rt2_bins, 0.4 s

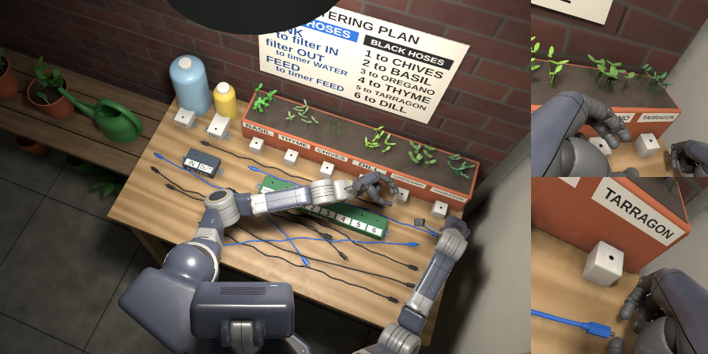R 693 -245 878, 0 0 -100, 100 1 0, 10, tips 17 29 106, 17 65 108, 6 43 74, -10 40 66, -22 39 59. L 638 -52 1020, 19 -84 -52, -97 -23 2, 28, tips 15 -26 125, 24 -68 126, 6 -68 125, -10 -40 66, -21 -39 60. Base. Camera -24 -114 2372, 33 27 -91, 61 -79 -2

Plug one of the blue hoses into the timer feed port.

0 129 128 125 128 128 129 227 128 128 128 128 128 128 128 128 128 128 128 128 128 128 128 127 128 128 128 128 128 181 128 128 128 128 128 128 128 128 128 128 128 128 128 128 128 128 128 128
